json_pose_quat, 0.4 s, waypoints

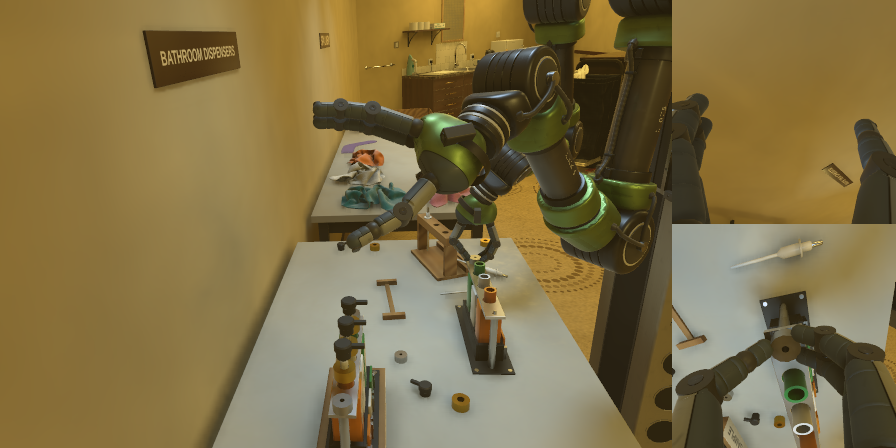R 264 -58 151, -2 1 -100, -99 11 2, 16, tips 0 -18 142, 12 15 145, -12 17 145. L 512 495 521, 96 28 -8, -25 64 -73, 126, tips 0 75 145, 12 -74 147, -12 -74 147. Base. Camera 467 962 653, 11 -92 -37, -99 -9 -7
{"right": {"position": [0.264, -0.058, 0.151], "rotation": [0.004, 0.667, -0.745, -0.008], "gripper": 0.016, "thumb": [0.000, -0.018, 0.142], "index": [0.012, 0.015, 0.145], "middle": [-0.012, 0.017, 0.145]}, "left": {"position": [0.512, 0.495, 0.521], "rotation": [0.654, -0.385, 0.627, -0.176], "gripper": 0.126, "thumb": [0.000, 0.075, 0.145], "index": [0.012, -0.074, 0.147], "middle": [-0.012, -0.074, 0.147]}, "base": [0.000, 0.000, 0.000]}

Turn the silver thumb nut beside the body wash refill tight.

{"right": {"position": [0.265, -0.058, 0.151], "rotation": [0.002, 0.447, -0.895, -0.001], "gripper": 0.017, "thumb": [0.000, -0.019, 0.143], "index": [0.012, 0.016, 0.145], "middle": [-0.012, 0.018, 0.145]}, "left": {"position": [0.512, 0.496, 0.521]}}
